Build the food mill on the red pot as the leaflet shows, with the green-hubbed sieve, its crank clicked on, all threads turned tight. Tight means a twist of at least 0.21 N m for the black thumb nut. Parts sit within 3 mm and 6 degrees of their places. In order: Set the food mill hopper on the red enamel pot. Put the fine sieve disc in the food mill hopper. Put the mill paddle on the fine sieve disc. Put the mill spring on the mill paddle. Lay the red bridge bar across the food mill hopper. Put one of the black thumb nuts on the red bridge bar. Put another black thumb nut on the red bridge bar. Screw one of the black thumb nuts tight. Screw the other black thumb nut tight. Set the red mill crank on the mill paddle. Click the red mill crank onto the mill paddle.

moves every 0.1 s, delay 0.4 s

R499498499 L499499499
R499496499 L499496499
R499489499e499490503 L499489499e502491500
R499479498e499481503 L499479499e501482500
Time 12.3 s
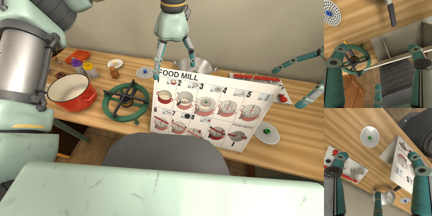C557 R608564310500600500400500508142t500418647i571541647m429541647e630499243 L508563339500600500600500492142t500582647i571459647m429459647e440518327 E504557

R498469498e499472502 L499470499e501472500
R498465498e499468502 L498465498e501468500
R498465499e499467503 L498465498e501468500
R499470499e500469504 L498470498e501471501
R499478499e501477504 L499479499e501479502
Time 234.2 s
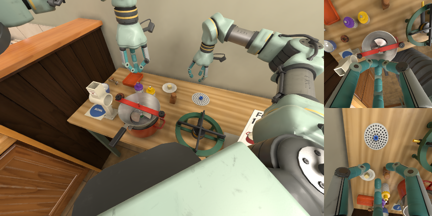C552 R556600388499600505432503427043t500470646i526515647m474514647e601545330 L478563347499600500598500480000t500507645i506497644m494497644e433508293 E476552

Lt500497498i495503497m504502497
R503498502 Lt500490495i488507492m512507492
Lt500486492i483510487m517509488
Lt500493497i491505494m509505495
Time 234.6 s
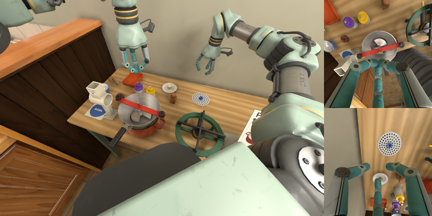C552 R567599401498600506427503432043t500470646i526515647m474514647e598544332 L478563347499600500598500480002t500510646i507496645m492496645e433508292 E476552

Lt500501500i499500500m500500501
Li500500501m499499501
Lt500501500 B491498498
Li499500499 B476496494
R501497496 Lt500494497i492504494m508504495 B460493489
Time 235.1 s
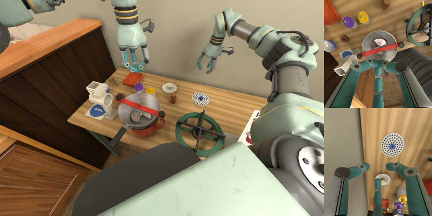C552 R568599402499600507427504432043t500470646i526515647m474514647e597544332 L478563347499600500598500480000t500508645i506497644m494497644e433508292 E476552

Lt500488494i485508489m515508490 B450492486
Lt500488494m515508490 B447491486
Lt500496498i494503497m506503497 B452491487
Lt500502501i501500501m499499501 B465493491
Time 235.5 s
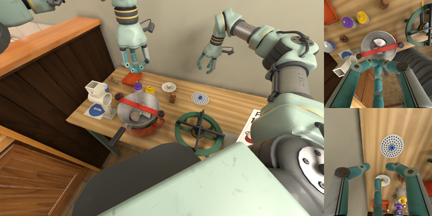C552 R569600400499600506427504432043t500470646i526515647m474514647e602544326 L479564346500600499598500480001t500510645i507497645m492496645e437508287 E476552

Li501500500 B483497495
B495496495
Lt500498499i497501498m502501498 B497489488
Lt500492495i489506493m510506493 B491478477
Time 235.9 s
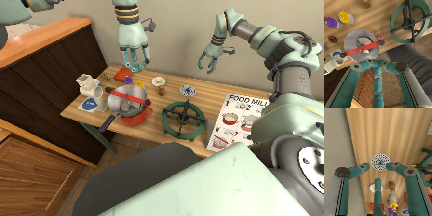C551 R568598403498600508427504432043t500470646i526515647m474514647e596544334 L478562347499600501598501480000t500508645i506497644m494497644e432509294 E476552

Lt500485491i482510487m518510487 B485468466
Lt500489494i486508491m514508491 B479459457
Lt500497498i495503497m505503497 B475452450
Lt500502501i501500501m499499501 B472447444
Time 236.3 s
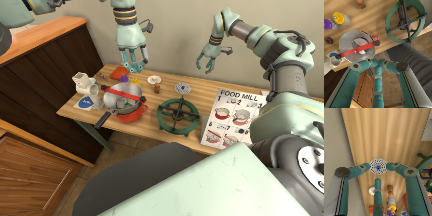C552 R569600403500600507427504432043t500470646i526515647m474514647e602544331 L478564348501600499598499481000t500509645i507496644m493497644e439509293 E476552

Lm499499501 B471444440
B471443439
Lt500498499i498501499m502501499 B471444440
Lt500490495i489506493m511506493 B472446442
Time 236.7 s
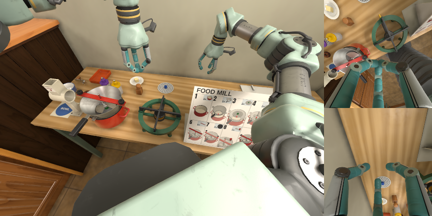C552 R569599401498600507427504432043t500470646i526515647m474514647e603544330 L479563346499600500598501480000t500508644i506497644m494497644e438508294 E476552

Lt500484491i481511486m519511486 B474450446
Lt500489494i486508490m514508490 B478456452
Lt500496498i494503497m505503497 B482463461
Lt500502501i501499501m498499501 B487472471
